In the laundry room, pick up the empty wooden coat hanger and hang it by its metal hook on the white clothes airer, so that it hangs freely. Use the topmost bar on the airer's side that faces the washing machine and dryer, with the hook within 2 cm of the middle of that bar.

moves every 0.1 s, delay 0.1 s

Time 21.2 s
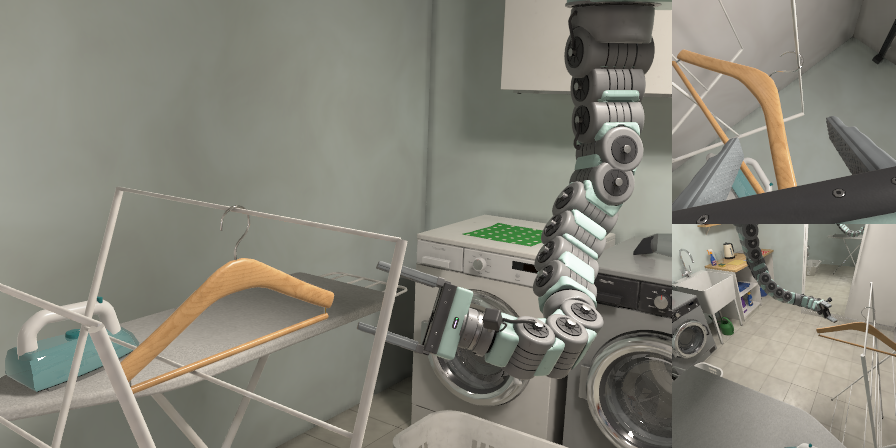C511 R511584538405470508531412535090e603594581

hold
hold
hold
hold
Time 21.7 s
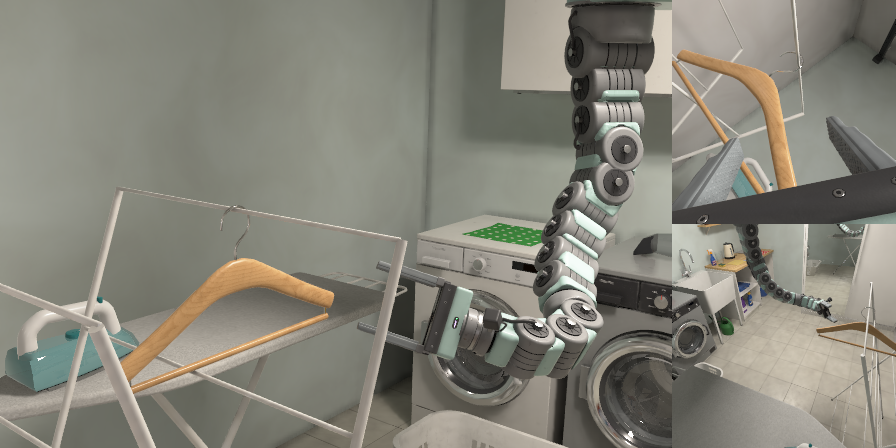C511 R511584538405470508531412535090e603594581

done
